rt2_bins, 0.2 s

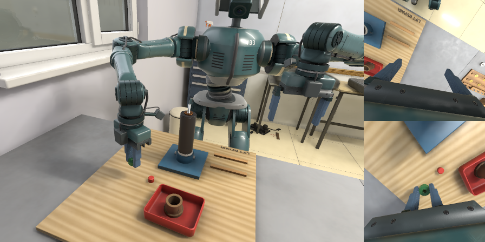R 575 -307 73, 0 0 -100, 61 80 0, 25. L 510 132 230, 0 0 -100, 0 100 0, 110. Base. Camera 1045 -143 456, -89 -6 -45, -10 99 7

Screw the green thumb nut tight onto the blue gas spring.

0 126 131 156 129 127 155 252 128 128 128 128 128 128 0 128 128 128
